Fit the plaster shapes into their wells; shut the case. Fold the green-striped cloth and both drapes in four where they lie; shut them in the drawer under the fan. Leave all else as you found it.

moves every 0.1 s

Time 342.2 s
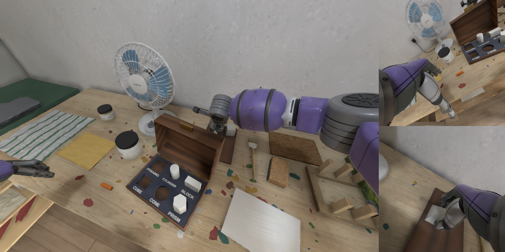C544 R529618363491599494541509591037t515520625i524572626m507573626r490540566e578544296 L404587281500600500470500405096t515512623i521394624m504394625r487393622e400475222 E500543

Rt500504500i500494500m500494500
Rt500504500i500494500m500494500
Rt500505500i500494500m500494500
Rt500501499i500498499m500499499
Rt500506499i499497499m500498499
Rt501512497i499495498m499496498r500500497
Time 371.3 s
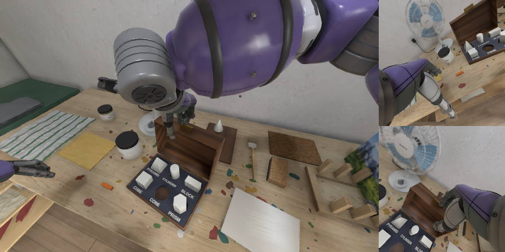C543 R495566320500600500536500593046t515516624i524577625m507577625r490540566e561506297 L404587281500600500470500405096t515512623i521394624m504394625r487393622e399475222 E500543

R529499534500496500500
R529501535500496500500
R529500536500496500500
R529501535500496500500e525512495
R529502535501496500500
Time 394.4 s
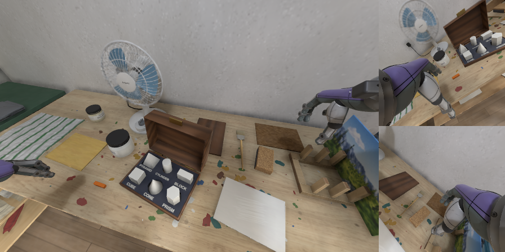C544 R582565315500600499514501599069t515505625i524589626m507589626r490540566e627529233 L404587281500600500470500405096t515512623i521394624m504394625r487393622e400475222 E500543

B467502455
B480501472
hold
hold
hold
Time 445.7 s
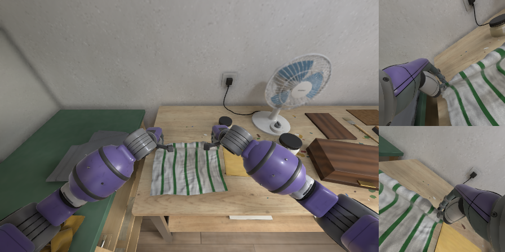C543 R530621348500598518496482598000t517542623i522556626m504554624r488550622e587589266 L469621345499598518504518402000t518453621i524442626m504450622r488449622e415591263 E500543

R500498488502500500500e508500492 L500497488503500500500t501479489
R500498491502500500500 L500498491
R500499494 L501499494501500500500
L500501497i496520491m501503499
hold
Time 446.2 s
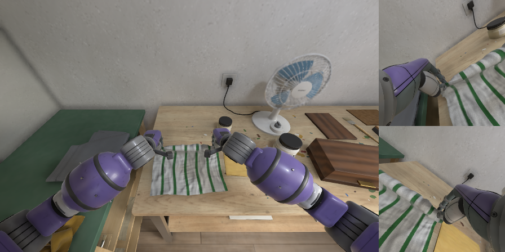C544 R530620344499598521496479598000t517542623i522556626m504554624r488550622e590589263 L470620341499598521505521402000t518452621i522442626m504450622r488449622e413591259 E500543

R500500500 Li497521491
L500500500t502479489
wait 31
Lr500501500
hold
hold
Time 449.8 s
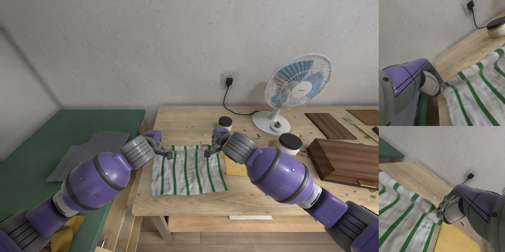C544 R530620344499598520496480598000t517542623i522556626m504554624r488550622e590589263 L470620341499598521504521402000t519451621i516440626m505450622r488450622e413591259 E500543

hold
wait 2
R501501497502500500500 L500501496502500500500
R501501492504500501500 L500501492503500500500
R501502488505500501500 L500502488505500501500
R501502486506500500500 L501502486507500501500
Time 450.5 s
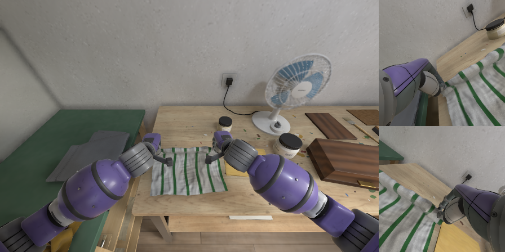C543 R530620341499597526496474596000t517542623i522556626m504554624r488550622e591590259 L470620338498596527504527404000t519451621i516440626m505450622r488450622e412592256 E500543

R501503485507500500500 L501503485507500500500
R501503484508500500500 L500503485507500500500
R501503484508500500500 L501503484507500501500
R500504484507500501500 L501504484507500501500
R501504485507500501500 L501504484507500500500
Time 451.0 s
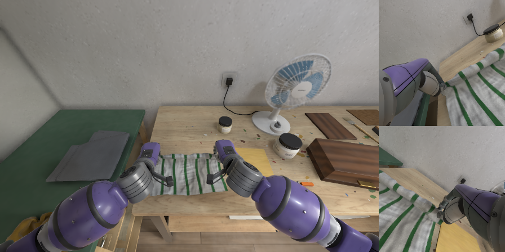C543 R531622333498592539496461592000t517542623i522556626m504554624r488550622e594593249 L470622330498592539504539408000t519451621i516440626m505450622r488450622e410594247 E500543

R501505485507500500500 L501506484508501500500
R501506485507500500500e506501482 L501506484508500500500e495501483
R501507484507500500500 L501507485507500501500e497501484
R501508485508500501500 L501508485507500501500e499502482
R502509485508500501500 L501509484507500500500
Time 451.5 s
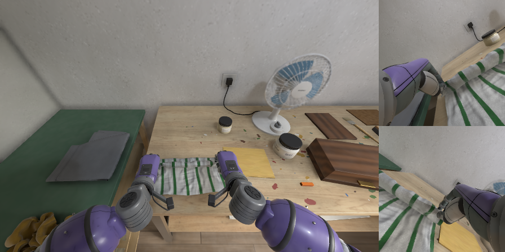C544 R531625326497586551497449586000t517543623i522556626m504554624r488550622e596594238 L471625322498586551503551414000t519451621i516440626m505450622r488450622e408596237 E500543

R502511485507500500500i498480491 L500510484507500500500
R501510485507500500500 L500510486507500500500
R501511486507500500500 L501511486506500501500
R502511487506500500500 L501511487506500501500
R501510489504500500500 L501510489505500500500
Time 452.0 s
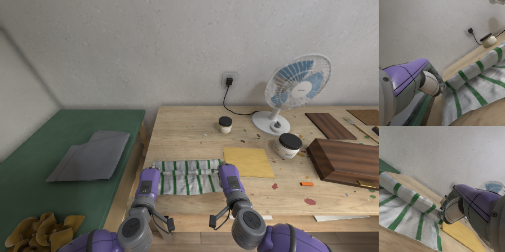C544 R532630318497579561496439579000t515543623i516556625m504554624r488550622e596595228 L471630315497579561503561421000t519451621i516440626m505450622r488450622e409597228 E500543

R501509490504500500500 L500509491504500500500
R501507493 L499508493503499500500
R501506495502500500500 L500505495502500500500
R500503498 L500503497
hold
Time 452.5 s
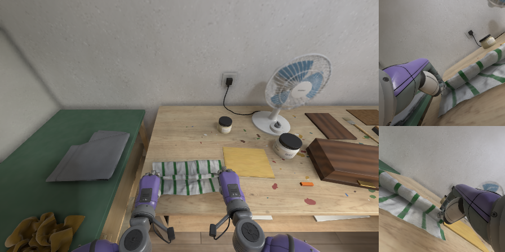C543 R532633316497576564496436576000t515543623i516556626m504554624r488550622e595596224 L471633313497577564503564423000t519451621i516440626m505450622r488450622e409597224 E500543

hold
hold
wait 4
R501500499498501500500t504526487i503480491 L500500499498499500500t500482490i504521492
R501500499496501500500t502517493i503485494m500497498r500503500 L500500499496499500500t498491495i504518493m500499500r500497500
R500499498494501500500t500499499i502499498m500504500r500507500 L500500498494500500500t496508502i503506498m499491503r500490500
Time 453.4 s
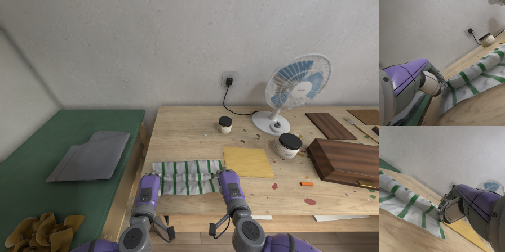C543 R532633315498579561497439579000t517543623i521556626m504553623r488552622e595596224 L471633312497579561503561421000t522451621i522440626m505451622r488449622e409597224 E500543

R499500497492500500500t497493502i499501500m500505502r500507500 L499500498493500500500t493513504i499502499r500493500
R500501496491500500500t498485502i501507499m500511502r500510500 L499500497492500499500t492520504i499496499m499487503r500490500
R500500496492500500500t499489502i501505500m500506502r500505500 L500500496492500499500t495514503i500497500m500496501r500496500
R500500495492500500500t500490501i500508500m500508501r500509500 L501500494492500500500t498510501i500493500m500493500r500492500
R500500493492500499500t500498500i500502500m500501500r500503500 L500501493492500500500t500501500i500498500m500499500r500497500
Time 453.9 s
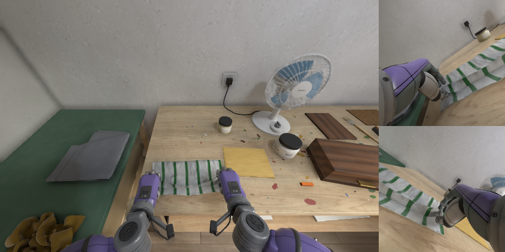C544 R532634312498587549497451587020t515529625i521564625m504564626r488564622e597595226 L471633309498587549504549413019t514471625i521437625m504437625r488437622e408596225 E500543

R500500492492500499500t500495500i500506501m500506500r500507500 L500500492492500500500t501504499i500494500m500493500r500493500e496498504
R499500491493500500500 L500499492493500500500e496498504
R499500491494500500500i500504500m500504500 L501500491494500499500e497498501
R500499491496500500500 L500500491496500499500t500502500
R500499494498500500500 L500500494498500500500
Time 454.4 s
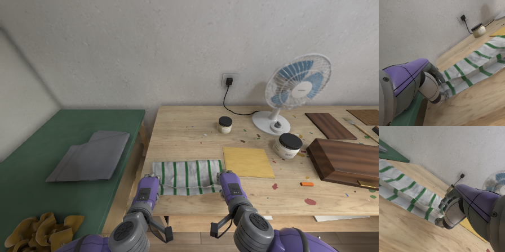C544 R532633307498592539497461592028t515526624i521568625m504568625r488569622e598594226 L471634304498592540504540408027t515475624i521432625m504431625r488431622e406595226 E500543

hold
hold
hold
R497498503493499499500 L503497506493500500500
R493496505486499499500e495503525 L507496511486500499500
R490500507483499499500e491505528 L510500512483500499500
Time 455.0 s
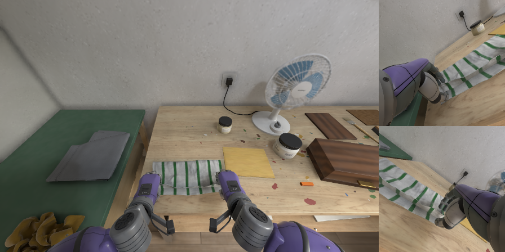C543 R531633308499595530496470595028t515526624i521568625m504569625r488569622e598594231 L473633306499595531504531405028t515475624i521432625m504431625r488431622e408596230 E500543

R490506505483500499500e488506525 L509507509483500499500
R494508502486500499500 L506508504485500499500
R498508498488500499500 L502509499488500499500
R500506495492500500500 L500506495492500500500
R500504492495500500500 L500503492495500500500
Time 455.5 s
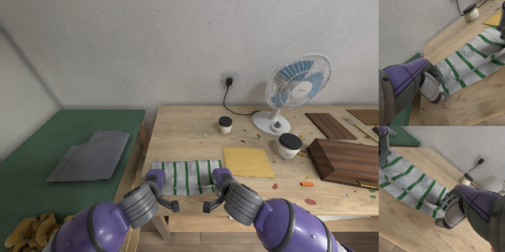C544 R528637307500600507496493600028t515526624i521568625m504569625r488569622e594596239 L475637306500600507504507400028t515475624i521432625m504431625r488431622e413598238 E500543

R500502490 L500501490
R500501489 L500502488499500500500
R500501488 L500502488
R500502488 L500502488
R500502489 L500502489
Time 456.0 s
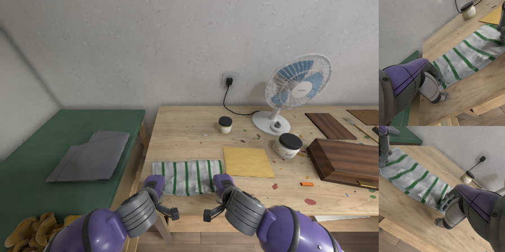C544 R528637301500600505496495600028t515526624i521568625m504569625r488569622e594596236 L475637300500600504504504400028t515475624i521432625m504431625r488431622e412598234 E500543

R501502490 L500502491
R500501491 L500500492
R500499492 L500498491
R500494493 L500494492
R500489494 L500490494
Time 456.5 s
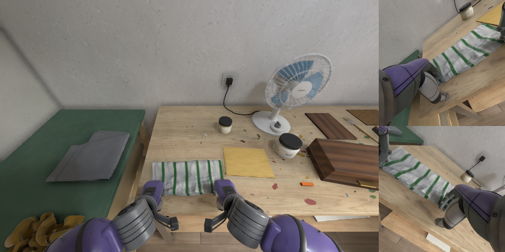C543 R528637297500600505496495600028t515526624i521568625m504569625r488569622e596596233 L475637296500600505504505400028t515475624i521432625m504431625r488431622e411598231 E500543

R500484497 L500485497e498498505
R500483499 L500483499
R500489500 L500489500
R500496500 L500496500
hold
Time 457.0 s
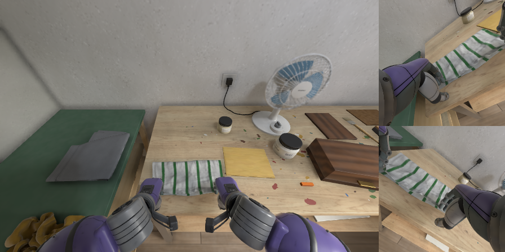C544 R528631296500600505496495600028t515526624i521568625m504569625r488569622e596595234 L475631295500600505504505400028t515475624i521432625m504431625r488431622e410597233 E500543

hold
R497495503499496500500t500498500i500502500m500502500r500502500e502498510 L496497504
R493490507498492500500e502496517 L492493507
R490484512498487500500t500495500i500505500m500505500r500505500 L487488511
R487480514498484500500t500498500i500502500m500502500r500502500 L484485514
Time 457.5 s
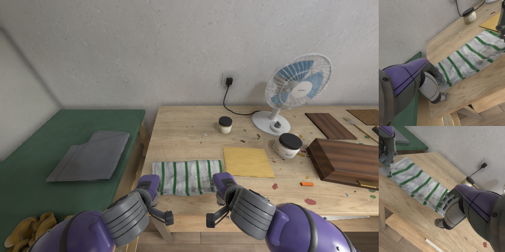C543 R525627299500600503485497599033t515523624i521571625m504571626r488571622e596594240 L472628298500600505504505400028t515475624i521432625m504431625r488431622e408596235 E500543

R485481513497483500500t500494500i500505500m500505500r500506500 L482485514
R484483513497483500500i500504500m500504500 L482485514
R483488511498482500500 L482485515
R482494509500482500500 L482485514i500499500r500499500
R480499508500483500500 L481485513500502500500
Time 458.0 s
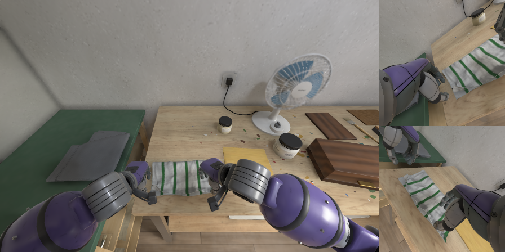C544 R517620304500600500455500589044t515518624i521576625m504576626r488577622e594591253 L463620305500600504504504400028t515475624i521432625m504431625r488431622e401589239 E500543

R480500508500483500500 L480485513500503500500t500501500i500498500m500499500r500499500
R480500508500483501500 L479487512500504500500r500499500
R480501508500483501500 L479488512499505500500t500502500i500498500m500498500r500498500
R480501508500483501500 L478487512499505500500e479473502
R480501508500482500500 L478487512499505500500t500502500i500498500m500498500r500498500
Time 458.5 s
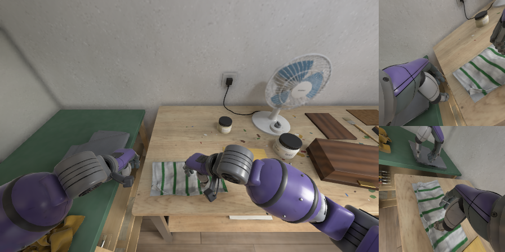C543 R506620309500600500429500571044t515518624i521576625m504576626r488577622e590590262 L452613312500600503497503400032t515476624i521429625m504430625r488429622e391578240 E500543

R480501508500482500500 L478487511500506500500i500499500
R479500508500483501500 L478487511500506500500t500502500i500498500m500498500r500499500
R479500508500483501500 L478487512499505500500i500499500r500499500
R480500508500482500500 L478487512499505500500t500502500i500498500m500498500r500498500
R480501508500482500500 L478487512499505500500i500499500
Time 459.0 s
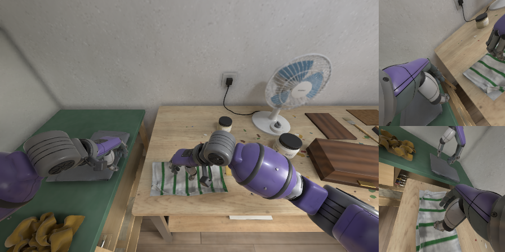C543 R495620313500600500410500544044t515518624i521576625m504576626r488577622e583587272 L440606318500600502487502401036t514479624i521427625m504427625r488427622e383564240 E500543

R480501508500483501500 L479488511499505500500t501502500i500498500m500498500r500498500
R479502508500483501500 L479488511500505500500i500499500
R478505507500483500500 L478487511500505500500t500502500i500498500m500498500r500498500
R476511507500484500500 L478487512499505500500i500499500
R474517506500485500500 L479487512499505500500t500502500i500499500
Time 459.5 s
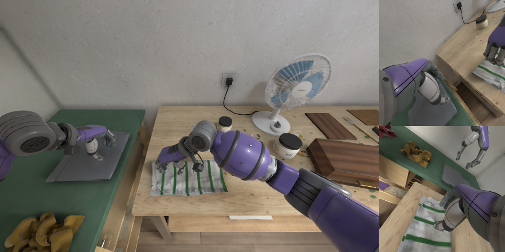C543 R484623317500600499401500514044t515518624i521576625m504576626r488577622e572584281 L429599324500600501477501403041t515481624i521425626m504425625r487424622e379553239 E500543

R475520505500487501500 L481489510500505500500i500499500
R478518504501490501500 L484491508500504500500m500499500
R483514503501492500500 L488493506500503500500
R488510502500494500500 L492495504500502500500
R494506502 L496497503
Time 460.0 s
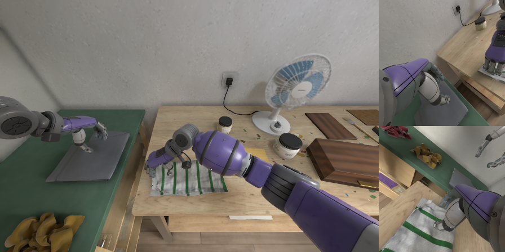C544 R473631319500600499400500495044t515518624i521576625m504576626r488577622e559585284 L421595328500600500470500404043t515482624i521424626m504423626r487424622e378549239 E500543

hold
L500500500
hold
R501501499
R502504496501500500500
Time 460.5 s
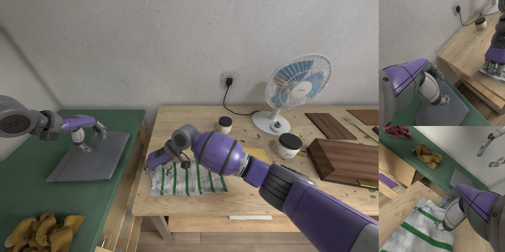C544 R473632319500600499400500495044t515518624i521576625m504576626r488577622e559585284 L421594328500600500470500404043t515482624i521424626m504423626r487424622e378549239 E500543

R503508492
R504509491
R504508491
R503507490
R502505489
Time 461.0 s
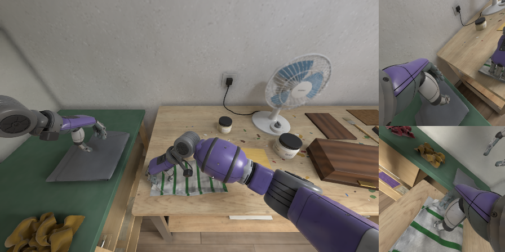C544 R474636315500600500400500495044t515518624i521576625m504576626r488577622e562587281 L421594328500600500470500404043t515482624i521424626m504423626r487424622e378549239 E500543

R501503488
R500503487e506502497
R499503487
R500502487
R500502487
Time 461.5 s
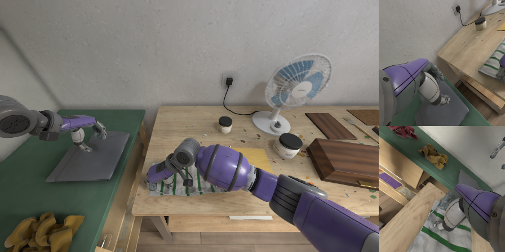C544 R475638308500600500400500495044t515518624i521576625m504576626r488577622e564589279 L421594328500600500470500404043t515482624i521424626m504423626r487424622e378549239 E500543

R500501488
R500501489
R500500490
R500497491
R500494493
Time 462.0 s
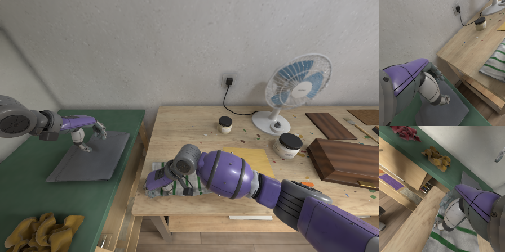C544 R474637302500600500400500495044t515518624i521576625m504576626r488577622e566590277 L421594328500600500470500404043t515482624i521424626m504423626r487424622e378549239 E500543

R500489498
R499485503
R498487513
R498491521
R498497527
